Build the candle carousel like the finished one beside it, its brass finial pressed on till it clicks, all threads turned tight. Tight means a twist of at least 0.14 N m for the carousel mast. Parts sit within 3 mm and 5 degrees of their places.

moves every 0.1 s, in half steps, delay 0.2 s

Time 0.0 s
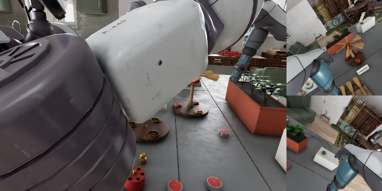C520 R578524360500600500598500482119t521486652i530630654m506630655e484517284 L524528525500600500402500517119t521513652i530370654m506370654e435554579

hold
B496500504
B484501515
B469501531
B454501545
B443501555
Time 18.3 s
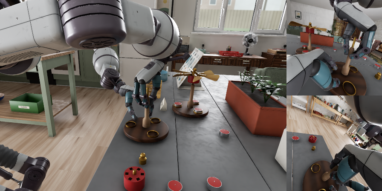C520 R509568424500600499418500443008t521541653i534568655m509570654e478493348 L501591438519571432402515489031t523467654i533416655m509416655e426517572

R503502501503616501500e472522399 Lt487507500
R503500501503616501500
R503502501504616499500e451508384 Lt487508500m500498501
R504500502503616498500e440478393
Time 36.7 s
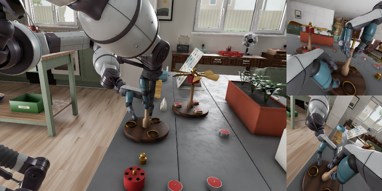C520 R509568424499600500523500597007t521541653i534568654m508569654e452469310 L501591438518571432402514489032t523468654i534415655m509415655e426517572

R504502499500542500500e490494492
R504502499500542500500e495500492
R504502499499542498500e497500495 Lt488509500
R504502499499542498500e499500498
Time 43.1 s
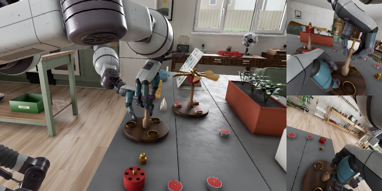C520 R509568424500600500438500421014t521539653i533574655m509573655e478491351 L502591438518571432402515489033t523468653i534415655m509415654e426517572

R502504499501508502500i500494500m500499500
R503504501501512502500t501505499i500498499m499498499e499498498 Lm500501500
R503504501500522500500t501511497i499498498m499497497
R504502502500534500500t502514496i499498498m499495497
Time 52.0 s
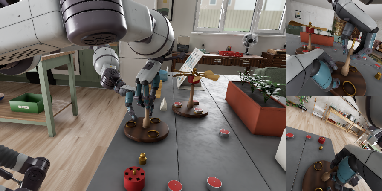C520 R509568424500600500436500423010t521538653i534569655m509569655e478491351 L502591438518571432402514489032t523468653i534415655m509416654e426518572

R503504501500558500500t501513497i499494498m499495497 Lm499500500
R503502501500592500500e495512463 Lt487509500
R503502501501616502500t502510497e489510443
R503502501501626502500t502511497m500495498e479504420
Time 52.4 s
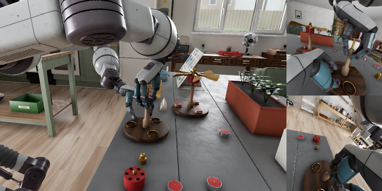C520 R509568424500600500420500440008t521540653i534568655m509569654e478492349 L502591438518571432402515489032t523468653i534415655m509416655e426518572

R503502501501626502500t503511497i498494498e471498407 Lm500499500
R503502501503626501500e461492396
R502502499503626501500e450488387
R503502498503628501500e437472386 Lt487510500
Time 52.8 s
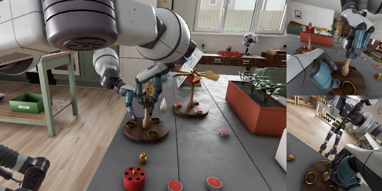C520 R509568424500600499402500520007t520541653i534568655m509568654e475492336 L502591438518571432402515489032t522468653i534415655m509416654e426518572

R503502498503624498500
R502502499503620498500e429442417
R502502499503604498500
R503502501504578499500e450428478
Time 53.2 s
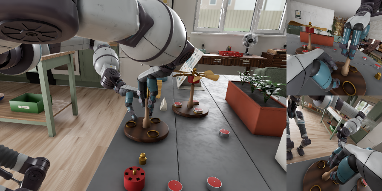C520 R509568424499600498452501588007t521541653i534568655m509568654e464487316 L502591438518571432402514489032t523468653i534415655m509416654e426518572

R502502499503556498500 Lt488510500
R502502499502546499500 Lm500499501
R503502501499544498500
R503502501499546498500e474432529
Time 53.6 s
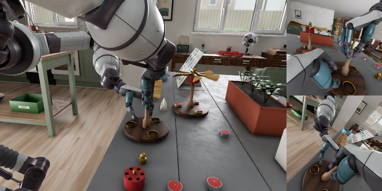C520 R509568424499600500509500600007t521541653i534568655m509568654e454473310 L502591438518571432402514489032t523468653i534415655m509415654e426518572

R502502499499544498500e480462510
R502502499500542500500e488490493
R503504498500540500500e495500492
R503502501500540500500e497500495
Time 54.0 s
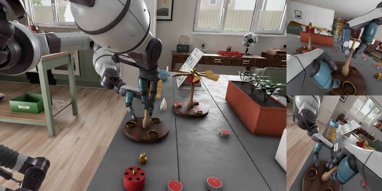C520 R509568424499600500536500593007t521541653i534568655m509568654e449462313 L502591438518571432402515489032t523468653i534415655m509416655e426518572

R503502501499540498500e499500498
R503504501499540498500e502504499
R502504499500548500500e507518493
R503504501500558500500e520542487
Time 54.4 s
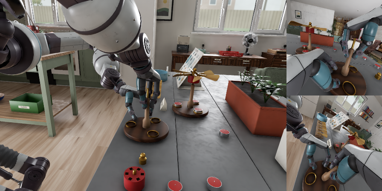C520 R509568424499600500563500577007t521541653i534568655m509568654e448462312 L502591438518571432402515489033t523468653i534415655m509416655e426518572

R504502499500566500500e530560488
R504502499500568500500e538568497
R504504499498578501500e548562519
R504502499498592501500
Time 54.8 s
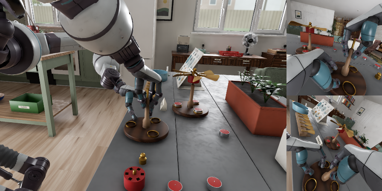C520 R509568424500600501584500554007t521541653i534568655m509568654e451469310 L502591438518571432402515489033t523468653i534415655m509416655e426518572

R503504501497604499500
R503504501497616499500e551470622
R503502501496622501500t504512497i498493497e548472633 Lm499498500
R503502501497626502500e545484631
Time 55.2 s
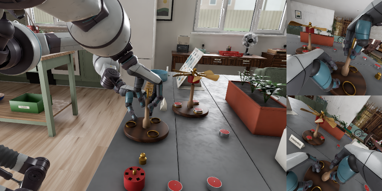C520 R509568424500600502599501489007t521540653i534568655m509568654e461476318 L502591438518571432402515489033t523468653i534415655m509416655e426518572

R503504501497628502500e541502621
R502504499497628502500t507512497i499495498e532504608 Lm500499500
R500502500495604503500e520500585
R500502500496558505500
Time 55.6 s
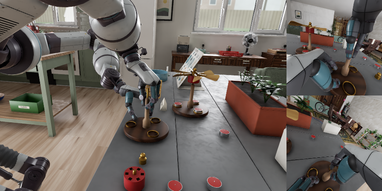C520 R509568424501600502557501418007t519540653i533566654m509569655e469473342 L502591438518571432402515489033t523468653i534415655m509415654e426518572

R500502500498520504500i499498500m499491497
Rt502510497i499499500m499491496 Lm500500501
Rt502511497
R498504501500498500500t501509497m499493496
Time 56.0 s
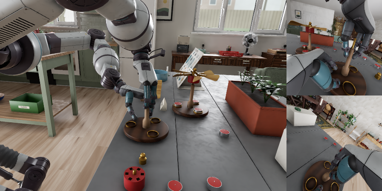C520 R510568424500600500513500401006t523541653i533564653m509571655e472473352 L502591438518571432402514489033t523469653i534415655m509415654e426518572

R498502501501490494500t500504499i500499500m500497499
R496502501503476486500t500499500i500499500m500500501
R495504496509442477500i500500499m500501500e476476444 Lt488509500
R497504495515408471500t500499500i500501500m500501500
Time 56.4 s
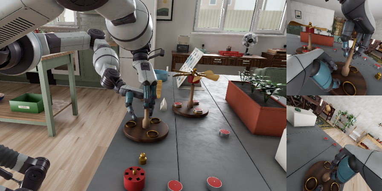C520 R509568424502600500514500401007t523541653i533565654m509571655e471473352 L502591438518571432402515489033t523469653i534415655m509415655e426518572

R497504492521394470500t499499500m500501500e452496357 Lt487508499
R498504489525396472500t499498500i500503500m500503500e443522332
R500506488531404478500t499494500i500508500m500508500e434550318
R501510490533410481500t498490500i500515500m500511499e428578316
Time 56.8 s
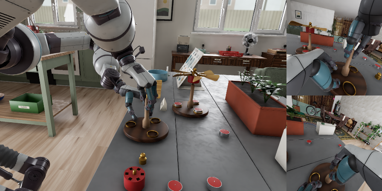C520 R509569424517598514562500422010t524538653i533566654m509572656e465470335 L502591438519571432402515489033t523469653i534415655m509415655e426518572

R505518492535416487500t498488500i500517501m500511499e428612323 Lm499501500
R506528494533420493500t499489500i500516501m500511499e433642346
R509540492528430496500i500511501m500509500e445632386 Lt488507501
R509554492522442497500t500497500i500506500e461606425
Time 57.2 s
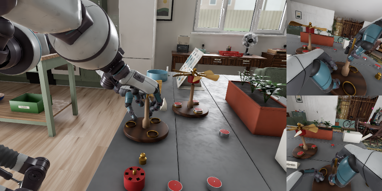C520 R509570423511590543596501473031t522529653i533579654m509582655e453483302 L502591438519571432402515488034t523469652i534415655m509415655e426518572

R508562497514456500500m500502500e483576463 Lt488506501
R509566499507468500500t500501500e500546488
R507560500504478499500t500502500i500501500
R504548499503486501500 Lm500502500
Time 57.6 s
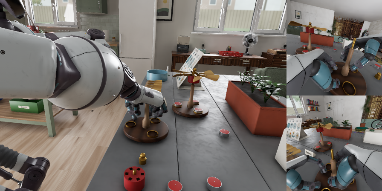C520 R509579423491583555599501514047t522523653i533590655m509591655e446504286 L501591438518571432402515489033t522468653i534415655m509415655e426518572

R502532499
R503514501502498499500
R502506499
Rm500501500
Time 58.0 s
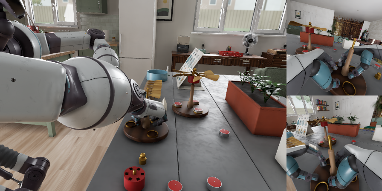C520 R510588423485582556597501525046t522524653i533591655m509590655e447508286 L502591438518571432402515489033t522468653i534415655m509415655e426518572

hold
Rt499502500i500497500m500498500
Rt499505500i500494500m500496500 Lm500502499
R500504500t500505500
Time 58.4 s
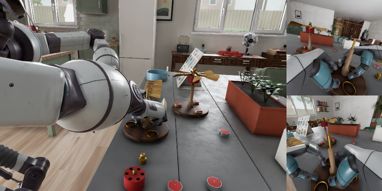C520 R510589423486582556597500525046t522525653i533591655m509591654e447509286 L501591438518571432402515489033t523468653i534415655m509415655e426518572

Rt500505500i500494500m500495500
Rt500505500i500494500m499495500
Ri500494500
Rt500504500i500494500m500495500
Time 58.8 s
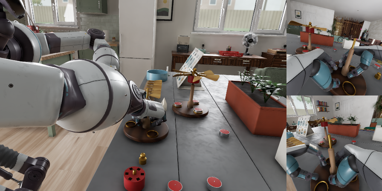C520 R509589423486582556597500525035t521530653i533584655m510587654e447509286 L501591438518571432402514489032t523468653i534415655m509416654e426517572

R502504499498502501500t500499500i500494500m500495500
Ri500499499 Lt488508499m500500501
Rt500499500m500495500
R501504502500502500500m500495500
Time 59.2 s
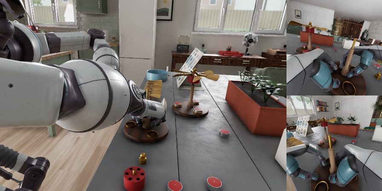C520 R509589423486582556597500525028t521532654i534579656m509581654e447509286 L501591438518571432402514489032t523468653i534415655m509416654e426517572

R498504501500516500500i500499500m500499500 Lt488507500m500499500
R496506501501532502500t501513497i499494499m499496498e499538496
R494506499501544502500t502525493i499488497m499490496 Lm500498500
R494504499500546500500t503533489i498484495m498485494
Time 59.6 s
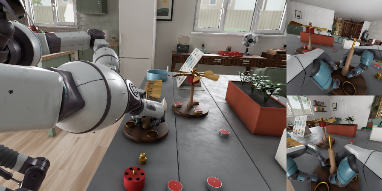C520 R509589423490582557598500518028t521531654i534579655m510580655e447511285 L502591438518571432402515489032t523469653i534415655m509417654e426518572

R497504499498548501500m499484493
R497504499500548500500t506531490i497483494m499483493e529516526 Lm500499501
R497504499501548502500
R498504501500548500500t507530490
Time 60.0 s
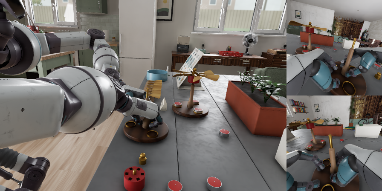C520 R508589423505582557600500491023t519536652i534578655m509580654e448518286 L501591438518571432402514489032t523468653i534415655m509416654e426518572

R498504501498548501500
R498504501498544501500e547506553 Lm499498501
R500504500500530500500
hold
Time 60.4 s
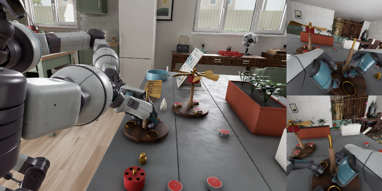C520 R508589423525582552590501456022t518536652i535577655m510581655e456521294 L501591438518571432402515489032t523468653i534415655m509416654e426518572

Rt511529490m498481492 Lt488507501
hold
hold
Rt506515496i498492497m499490496
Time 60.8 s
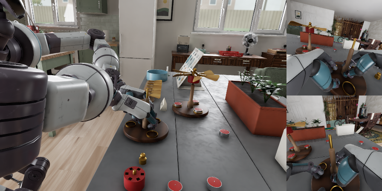C520 R508589423529582550586500449022t517536652i535577655m510581655e460521298 L501591438518571432402515489032t522468653i534415655m509415655e426518572

Rt499500500i500499500m500499500
Rt500499500i500501500m500501500 Lt488508500
hold
Rt500501500i500501500m500501500 Lt488509500
Rt500500499i500501500m500502500
Rt500496500i500505500m500506500
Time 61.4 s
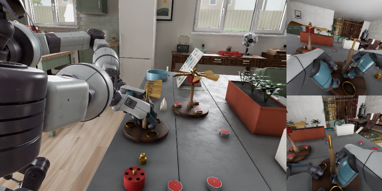C520 R508589423530582550586500448027t517533652i535579655m510582655e460521298 L501591438518571432402515489032t522468654i534415655m509415655e426518572

Rt502493500i499510499m499508499
Rt504493501i499508500m499508500 Lm500499500
Rt504497501i499504500m498505500 Lt488510499
R506504501498484501500t502501500
R509504499498456501500t501502501e456490447
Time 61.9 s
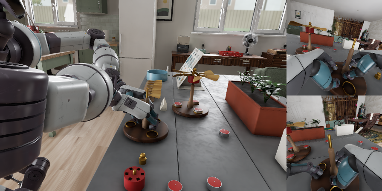C520 R508589423530582549585500448040t519528652i535587654m510588654e460522299 L501591438518571432402515489032t522468654i534415655m509415655e426518572

R512506497501432502500t501502500e435482430 Lm500499501
R513506494501424502500m500501502e435478433
R512504497501424502500e449472452
R512506500503428501500e470460476 Lt488509501
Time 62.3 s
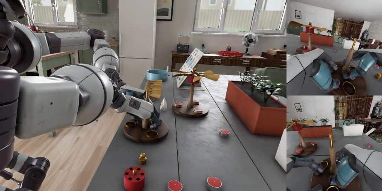C520 R508589423516582554596500471039t521528653i534588655m508588653e453519291 L501591438518571432402515489033t522469652i534415655m509415654e426518572

R511504502504438502500
R510504501504464502500
R508504502503486501500m501504503
Lt488509500
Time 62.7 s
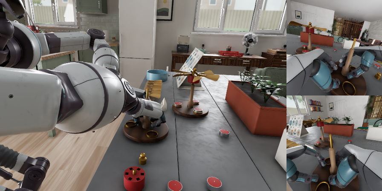C520 R509589422489583555598500519038t521529653i534588655m508587653e447511285 L501591438519571432402515489033t522468653i534415655m509415655e426518572

hold
R503506501t500499500i500499500m500501501 Lm500500501
Rt500503500i500496500m500496500 Lm500501500
R502506499t500504500i500494500m500493499
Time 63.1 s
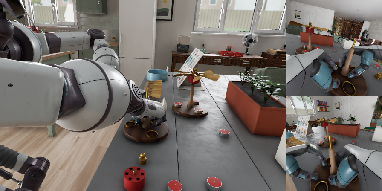C520 R509588423486582555597500525038t521529653i534588655m509588655e447509286 L501591438518571432402515489033t522468653i534415655m509415655e426518572

hold
Rt500503500i500494500m499493499
Rt500498500i500494500m499495500
Ri500494500m500495500 Lm500499500
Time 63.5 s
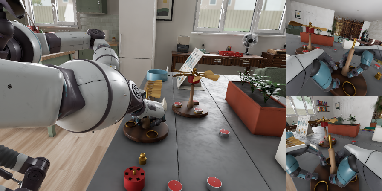C520 R509589423486582556597500525030t522532653i534582655m510583655e447509285 L502591438518571432402515489033t523469653i534415655m509415655e426518572

Rt500501500i499499500m500499500
R502504499501502502500t501514497i498494497m499494497
R500504500t502526493i498488496m499489495
Rt503532489i498484494m499485493 Lm499500500
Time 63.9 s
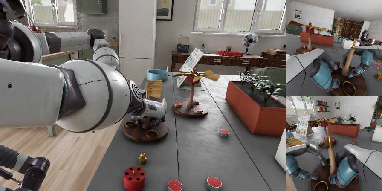C520 R509589423486582556597500525027t522531653i534579655m509580655e447509285 L501591438518571432402514489033t523468653i534415655m509415655e426518572

R500504500498510501500t503530490m499486494
R499504498498526501500t503530490i497483494m499485494
R496504498500540500500t503527492i497485495m499486495
R498504497500546500500t505529491i497484495m499484494e508540505
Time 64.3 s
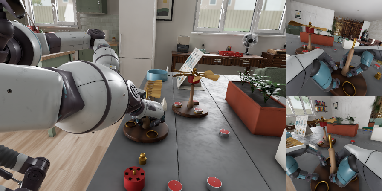C520 R509589423488582556598500520023t521535652i534578654m509579654e446510285 L502591438518571432402514489033t522468653i534415655m509415655e426518572

R499504498500548500500i497483494m499483493 Lt488508500
R498504501500548500500e526522521 Lm500501500
R498506501500548500500t508528491
R498506501500548500500e541510540
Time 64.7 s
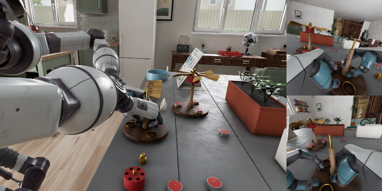C520 R508588422505582557600500490022t517537652i535578655m509580655e448518285 L501591438518571432402515489033t522468653i534415655m509415655e426518572

R498506504500550500500t511528491i496482493
R499506506500550500500
R499506506499538498500t514528491i496481493
R502506506499520498500
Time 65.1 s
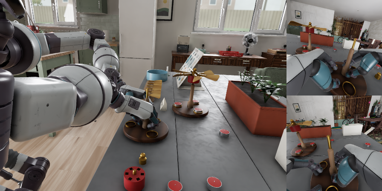C520 R508588422523582553591501459021t514537651i535578655m509578654e454520292 L501591438518571432402515489033t522468653i534415655m509415655e426518572

hold
Rt516527492
hold
Rt512519495i497486496m499490496 Lt489511500i500497500m500498499
Rt504506499i499496499m500497499 Lt489516500i500494500m500494499
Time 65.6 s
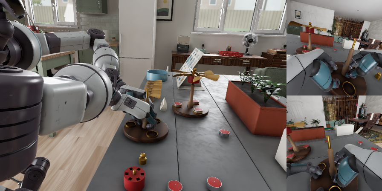C520 R508588422529582549586500449020t514538651i535579655m509578654e459522298 L501591438518571432402515489033t522468653i534415655m509415655e426518572

Rt500499500i500501500m500501500 Lt489521500i500491500m500489500
Lt489523500m500492501
Rt500499500i500501500m500501500 L499518498t488523500
Rt501500500m500501500 Lt488524499
Rt501498500i500503500m500504500 L495512496t487525499
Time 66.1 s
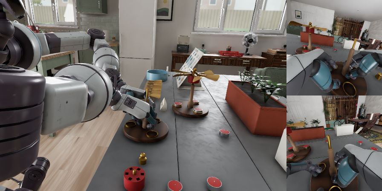C520 R508588422530582549586500448024t513535651i535580655m509579654e459522298 L502591438518571432402515489044t523471653i534407655m509406654e426518572

R503502501t504493501i499508500m500509500 L493490497t487525499m500501500
R502500499t507488501i499511499m500514500 L492464503504500499500t487523499
R498494497t509484501i499512499m499517500e498490497 L490434528514498503500t490515499e466448517
R495488492t505488501i499510500m499518500e494486494 L484412556524496508500t502495501e444442532
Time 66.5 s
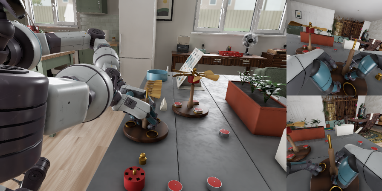C520 R508589422530582549585500448030t514532652i535583655m509583654e460523298 L502590438518571432402514488057t520483653i534406655m509405655e426517572

R490476488t502495500m500508500e489484486 L477410575533494510500t509484502e436440537
R486468483m500500501e481484479 L473418580536494512500t510482501e439424523
R486460475i500501500m500495501e476476475 L475424583538494514500
R483454470t500501501 L475422586540494517500
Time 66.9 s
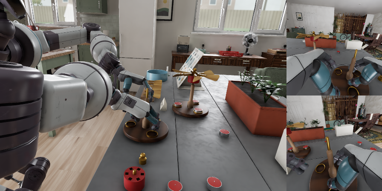C520 R507587421530582549585500448061t522517653i534596655m509602654e458520297 L499575448517581443402512487064t515490653i534406655m509406655e416506577

R493458452496502505500m500498500 L473418591543492518500
R512480423486508511500e457478456 L468414595544492517500
R532502396480514518500e455478460 L468414597545492518500
R540510386477518520500e456482462 L469416599546492520500e455436493
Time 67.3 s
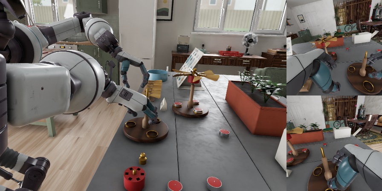C520 R505578414529582548585500448058t522519653i534597655m509597655e452516290 L494560467511594467401506485052t521479653i534406655m509406655e404488580

R543510383477518520500e462484467 L477428582540494517500
R542514385475516521500e470490476 L486462545
R543510386475516521500e475490480 L497488514509498503500
R543512386475518521500e484492487
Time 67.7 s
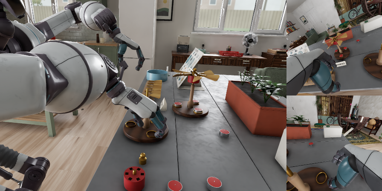C520 R510579395524590535580503440058t522519654i534597655m509597655e443512282 L488546485502600493402501481052t521479653i534406655m509406655e394477579

R543514386475518521500e486490493 L503502501503500501500
R543514386475516521500e493490497
R540516393476516518500
R534526406479514516500
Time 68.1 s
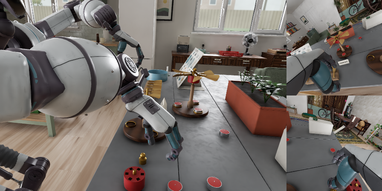C520 R520582368511598516571503429058t522519654i534597655m509597655e439511278 L487543489499600499402499480052t521479653i534406655m509406655e394475579

R526530430483510511500 L500500500
R515520464490506507500
hold
R498500501
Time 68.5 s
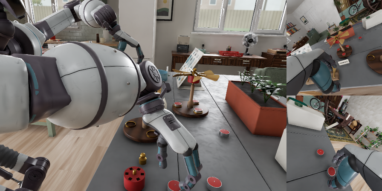C520 R526586348500600502564501423058t522519654i534597655m509597655e438511278 L487543489499600500402499480052t521479653i534406655m509406655e394475579

hold
hold
hold
hold
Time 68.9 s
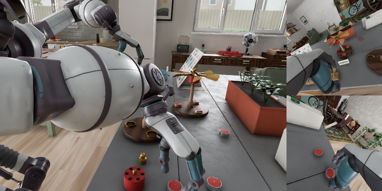C520 R526587347500600500563500422058t522519654i534597655m509597655e439511278 L487543489499600500402499480052t521479653i534406655m509406655e394475579

hold
R498498501
hold
R500500500
hold
